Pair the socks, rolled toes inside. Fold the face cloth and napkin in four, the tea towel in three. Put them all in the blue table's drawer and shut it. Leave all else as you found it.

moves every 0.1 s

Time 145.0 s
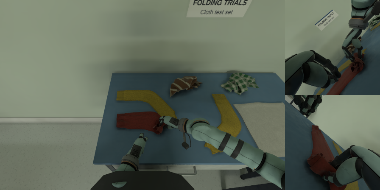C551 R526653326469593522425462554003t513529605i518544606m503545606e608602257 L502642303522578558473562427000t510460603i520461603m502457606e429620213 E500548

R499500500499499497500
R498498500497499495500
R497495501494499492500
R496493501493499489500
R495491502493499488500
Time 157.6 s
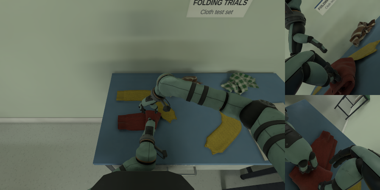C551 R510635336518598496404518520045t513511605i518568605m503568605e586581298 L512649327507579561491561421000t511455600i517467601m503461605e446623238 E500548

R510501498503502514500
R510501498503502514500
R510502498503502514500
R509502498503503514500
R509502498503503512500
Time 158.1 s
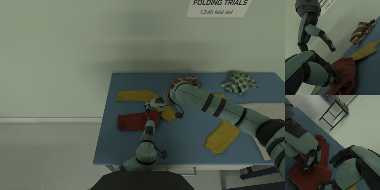C551 R515637335491600502404491525045t513511605i518568605m503568605e597589287 L512649327507579561491561421000t511455600i517467601m503461605e446623238 E500548

R507502498502502509500
R504501498502501506500
R502500499501501503500
hold
hold
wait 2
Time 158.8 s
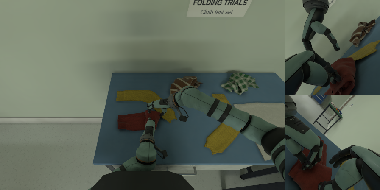C551 R517637335484599504405483527045t513511605i518568605m503568605e600592282 L512649327507579561491561421000t511455600i517467601m503461605e446623238 E500548

hold
R497498498
hold
R498499499
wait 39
Li497518488
hold
hold
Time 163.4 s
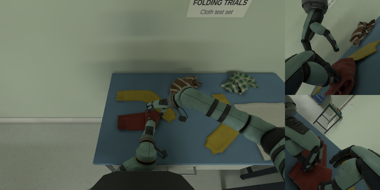C551 R516637335484599504405483527045t513511605i518568605m503568605e600592282 L512649327507579561491561421000t511455600i517467602m503461605e446623238 E500548

Li496520486
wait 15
R499497499 L499498499
Re503502503 Le500507500
Re505505505 L499498499i497518487e501512499
Re506508506 Le501516499
Re506509507 Le501518500
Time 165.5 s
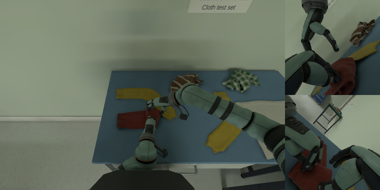C552 R516633334484599504405483527045t513511605i518568605m503568605e602589282 L512645325507579561491561421000t511455600i517467602m503461605e446623236 E500548

Re506511507 Le501520500
Re506511507 Le502520500
Re506510508 Le503519501
R500498499e505509507 Le503518501
Re504508506 Le503515501
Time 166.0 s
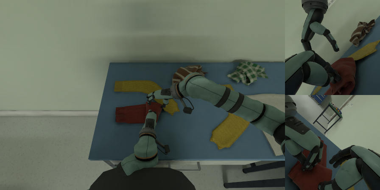C554 R516621329484599504405483527045t513511605i518568605m503568605e605584281 L511633320507579561491561421000t511454600i517467602m503461605e447623231 E500548

R499499499e503506505 L500499499e502511501
Re501504503 L500500499e501507501
L499499499e501503501
Le500500501
hold
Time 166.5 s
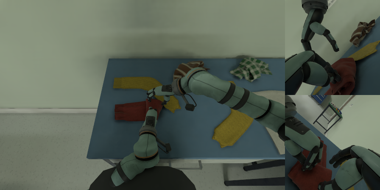C555 R516617327484599504405483527045t513511605i518568605m503568605e606581281 L512629319507579561491561421000t511454600i517467602m503461605e447622230 E500548

hold
hold
hold
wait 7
R501501499501499502500t500499500
R502503499502499504500
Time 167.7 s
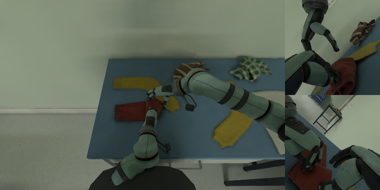C555 R516618327482598504405482526045t513511605i518568605m503568605e606582280 L512630319507579561491561421000t511454600i517467601m503461605e447622230 E500548

R504505498502498507500
R505508497502498509500
R504510497502498509500
R503511497502498507500
R502512498501499504500
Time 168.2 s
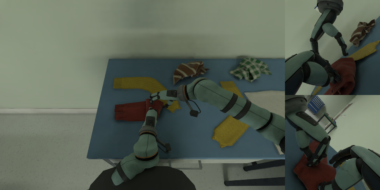C555 R518623326468595507408467521046t513510605i518568605m503568605e608589272 L512630319507579561491561421000t511454600i517467601m503461605e447622230 E500548

R500512498501500502500
R499512499
R499511499
R500511499
R499510499
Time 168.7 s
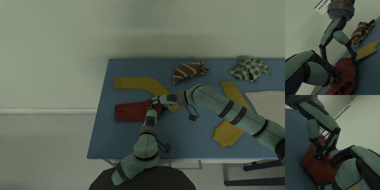C555 R519630326466594508409465521046t513510605i518568605m503568605e607593270 L512630319507579561491561421000t511454600i517467601m503461605e447622230 E500548

R499507499
R500504499
R499501499i500501500
hold
hold
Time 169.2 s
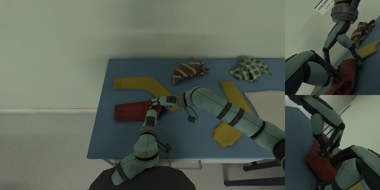C555 R518633326467594508409466521046t512510605i518569605m503569605e606594269 L512630319507579561491561421000t511454600i517467601m503461605e447622230 E500548

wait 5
Rt501499499
Rm501500500
Rt501501499i500499500m501499500
R497501500500500501500t500505500i500495500m500495500 L498494496
R494502500501500503500t500506501 L497488492501499500500
R493503500501500503500i500495500m500495500 L495487488
R494503500t500504501i500495500m500495500 L492489486
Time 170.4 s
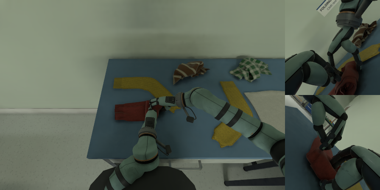C555 R517633327464593509410463521035t513516604i517564605m504564605e604595269 L510626316506579562492562422000t511454600i517467601m503461605e447622227 E500548

R495503500t500503500i500495500m500495500 L489491486
R495503500t500502500i500495500m500495500 L487493487
R496503500t500502500i500495500m500495500 L487495488t504485493i499507496m501506495
Ri500495500m500496500 L486496488t503490496i500504497m501504496
R497502499t500501501i500495500m500496500 L485495488t502496500i501500498m501502498e485499491
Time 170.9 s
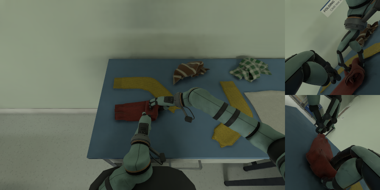C555 R516634327464593509410463521024t513521604i518558605m504557605e603596270 L504623309506579561492562422000t510454601i517465602m502460605e441622221 E500548

Rt500502501i500495500m500495500 L485496488t502502503i502498499m501501499
R497503499t500503501i500494500 L484497489t501505503i502497500m501501499
Rt500504500i500494500m500495500 L484498489t499508503i501496501m501500500
Rt500504500i500493500m500495500 L484498489t498511503i501495502m500499500
Rt500505500i500497499m500495500 L484498489
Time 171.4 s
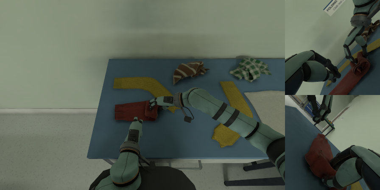C555 R515634328463593509410462521018t512524605i518554606m504554606e603596270 L497622303506579561492562422000t512454603i519461602m503458606e433621215 E500548

Rt501506500m500499500 L485498490i502497502
R499503499t501507500 L485498490
Rt501508499 L489499492t497510503
Rt501508499m500499499
Rt501506498i500496499m500497499
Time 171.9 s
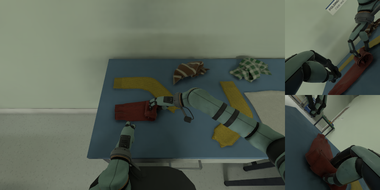C555 R515634328463592509410462521014t512528605i518555606m503554606e603596270 L490622299506579562492562422000t512456603i520460603m502458606e427619210 E500548

Rt503521492i499486495m500492497
Rt505533482i499477490m501487495 Li502497501
Rt506538476i499472486m501485493 L499498500
Rt506535477i499474487
hold
Rt506534478i499475488
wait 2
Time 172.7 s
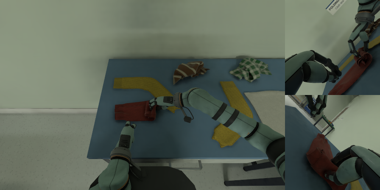C555 R515634328463592509410462521005t512534603i517552605m504553605e603596270 L490622299506579562492562422000t512458604i522458604m503458605e427619210 E500548

hold
Li500499500
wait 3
Lm500499501
Li499500500
hold
Lt497508501
hold
Lm499499500
Lt498504501i500502500m499500500
Lt498503501
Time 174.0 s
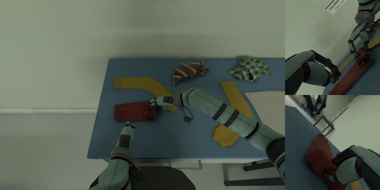C555 R515634328463592509410462521005t512534603i517552605m504553605e603596270 L490622299506579562492562422000t511459603i521458604m502459606e427619210 E500548

hold
Lt498504501m500499500
Lt498505501i500500499
hold
Lt498504501
Lt498503501i500501500
hold
R499501499499499497500
R498499499498499495500
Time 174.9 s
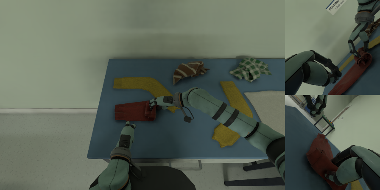C555 R515634328463593509410462521005t512534603i517552605m504553605e603596271 L490622299506579562492562422000t511459603i521460603m502459605e427619210 E500548

R496496499498499491500 Li499500500
R495493499497498488500
R495491499497498486500i499475488
R494490499497498485500
R493490499497498485500m500486494
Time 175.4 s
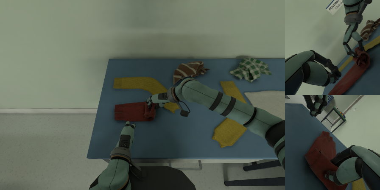C555 R513631327485599503403485519005t512534604i518551605m504552604e601588281 L490622299506579562492562422000t511459603i521460604m502459605e427619209 E500548

R493491500497498485500t506535477
R493491500498498485500
R493491499498497486500
R492491499497497486500t506536477
R491491499498497485500
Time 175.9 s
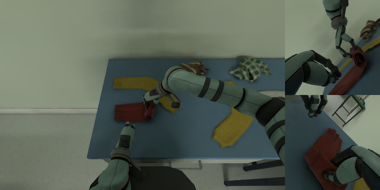C555 R510627327512599498402513515005t513533604i518550605m505551604e592578294 L490622299506579562492562422000t511459603i521460604m502459605e427619209 E500548

R491492498498497485500i498476488
R491493498498497486500
R491493498499497486500
R491493498499497485500
R491495498499498485500i498476488
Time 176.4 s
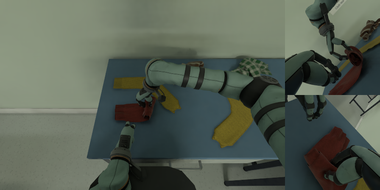C555 R507624326537593496408537509005t513533604i518550605m505550604e579568304 L490622298506579562492562422000t511459603i521460604m502459605e427619209 E500548

R490497498499498486500
R490498498499497486500
R489499498499497485500t506537476
R488500497499497485500 Lt498504501
R488501497500497486500
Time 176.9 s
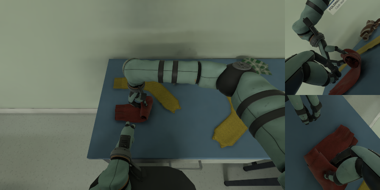C555 R502623326564577497423564503004t513533604i518549605m505550604e560561308 L490622298506579562492562422000t511459603i521460604m502459605e427619209 E500548

R488502497500498486500
R488503497500498486500
R488504497500497486500 Lt498503501i500501500
R488505497500497486500
R489508497501497487500
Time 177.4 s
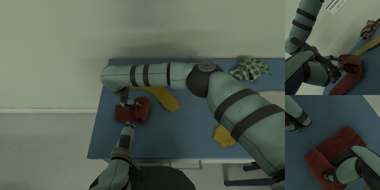C555 R496625325583556499444583499004t513532604i518549605m505550604e538560306 L490622298506579562492562422000t511459603i521460604m502459605e427619209 E500548

R490510497501497488500m499488495 Lt498504501m500499501
R492509498501497491500 Li500500499
R495507498501498494500
hold
Rt506538476m501488495 Lt498503501
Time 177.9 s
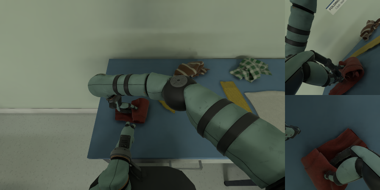C555 R492629324590543503457590498004t513532604i518549604m503549604e525564299 L490622298506579562492562422000t511459603i521460603m502459606e428619209 E500548

hold
R501499499 L501499499
Ri499476488
hold
R502499499
R503499499i499476487
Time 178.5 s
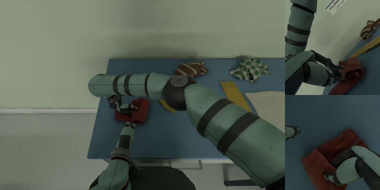C555 R492630324590544503456590499004t513532604i517549605m504549604e525564299 L490622298506579562492562422000t511459603i521460603m502459606e427619209 E500548

Rt506539475 Li499501500
hold
hold
Rm500488494
Lt498504501
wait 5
Li500501500
hold
hold
Li500500499
Li500500499
hold
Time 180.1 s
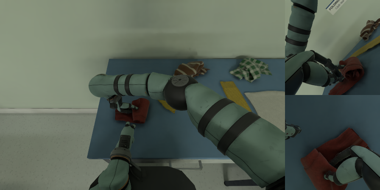C555 R492630324590544503456590499004t513532605i518548605m503548604e526564300 L490622298506579562492562422000t511459603i521460603m502459606e427619209 E500548

Rt506539476 Lt498503500
Rt504532482i499482491m501492496 Li500501500
R499498499t502511495i499496498m501502500
R497498499t500492499i501508500m501510501
R496498499t501487500i503511501m500511501
R496497500500500501500t501485500i502511501m500510501 Li499500500
